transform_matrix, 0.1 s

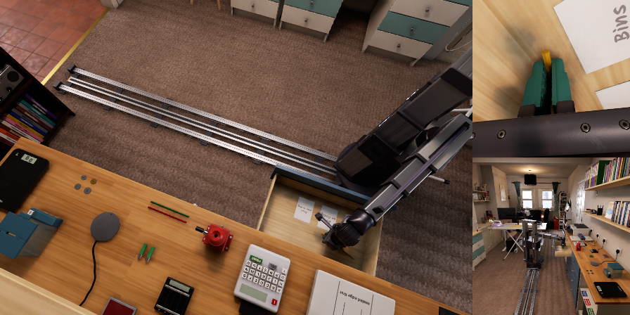R 12 -683 16, 0 0 -100, -16 99 0, 7. Base. Camera -211 -1048 1094, -28 26 -92, 66 75 2
matrix: -0.988 -0.158 0.000 0.012 -0.158 0.988 -0.002 -0.683 0.000 -0.001 -1.000 0.016; gripper: 0.007
base: 0.000 0.000 0.000

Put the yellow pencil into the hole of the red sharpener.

matrix: -0.988 -0.158 0.000 0.012 -0.158 0.988 -0.002 -0.683 0.000 -0.001 -1.000 0.037; gripper: 0.006
